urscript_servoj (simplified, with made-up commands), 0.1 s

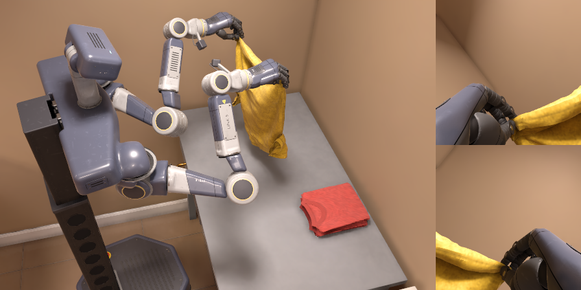R joints 26 89 -43 102 26 -91 43, 589 -130 1333, 67 0 -74, 74 0 67, 0, tips 17 46 121, 21 59 126, 3 55 125, -12 51 122, -28 53 110. L joints -53 92 47 102 -46 -73 -40, 588 146 1332, 67 0 -74, -74 0 -67, 0, tips 16 -48 120, 23 -57 126, 4 -55 124, -13 -51 121, -28 -53 109. Torso joints 599. Base. Camera -47 -1012 2180, 30 62 -73, 90 -43 0
right: servoj([0.4555, 1.5478, -0.7464, 1.7739, 0.4483, -1.5798, 0.7439])
right: rq_move(255)
right: set_thumb([0.017, 0.046, 0.121])
right: set_index([0.021, 0.059, 0.126])
right: set_middle([0.003, 0.055, 0.125])
right: set_ring([-0.012, 0.051, 0.122])
right: set_little([-0.028, 0.053, 0.110])
left: servoj([-0.9231, 1.6091, 0.8145, 1.7889, -0.8108, -1.2768, -0.7027])
left: rq_move(255)
left: set_thumb([0.016, -0.048, 0.120])
left: set_index([0.023, -0.057, 0.126])
left: set_middle([0.004, -0.055, 0.124])
left: set_ring([-0.013, -0.051, 0.121])
left: set_little([-0.028, -0.053, 0.109])
set_torso([0.599])
set_base([0.000, 0.000, 0.0000])

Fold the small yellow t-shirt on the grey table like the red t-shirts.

right: servoj([0.4584, 1.5456, -0.7432, 1.7721, 0.4532, -1.5737, 0.7385])
right: set_thumb([0.019, 0.067, 0.110])
right: set_index([0.020, 0.040, 0.119])
right: set_middle([0.005, 0.049, 0.122])
left: servoj([-0.9260, 1.6085, 0.8123, 1.7903, -0.8135, -1.2769, -0.7005])
left: set_thumb([0.019, -0.067, 0.111])
left: set_index([0.020, -0.039, 0.118])
left: set_middle([0.004, -0.049, 0.121])
set_base([0.000, 0.000, -0.0002])
